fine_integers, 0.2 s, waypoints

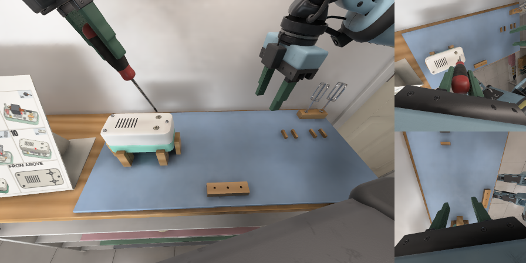R 439 -261 214, 0 8 -100, -100 0 0, 52. L 505 54 325, 0 -34 -94, -68 -69 25, 30. Base. Head -15 48. Camera 190 -20 429, 65 -17 -74, -26 -97 0
43896,-26055,21381,-21853,21827,903,5190,50468,5406,32484,26133,-10266,1793,3043,0,0,0,-2601,8379

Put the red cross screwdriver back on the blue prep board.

43950,-21037,22837,-20718,20682,3011,5190,47280,1405,29976,25422,-5014,1347,1781,3,-4,1,-2595,8380
